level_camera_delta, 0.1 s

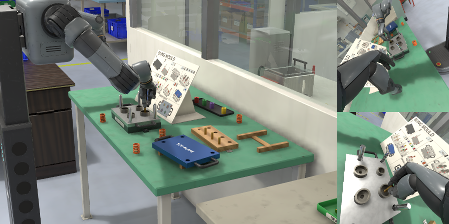R -110 727 2195, -5 100 2, 29 0 96, 0, tips 16 37 123, 24 56 125, 6 48 122, -13 42 57. L -333 636 2512, 0 100 0, -64 0 77, 61, tips 17 -8 124, 27 -85 125, 6 -86 125, -13 -40 67. Base. Camera 828, 0 33 94, 100 1 0

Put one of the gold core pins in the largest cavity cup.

R500505500t502509497i499491497m500500499r500500500 L500500500500500500499t500500500i500500500r500500500 B500500500
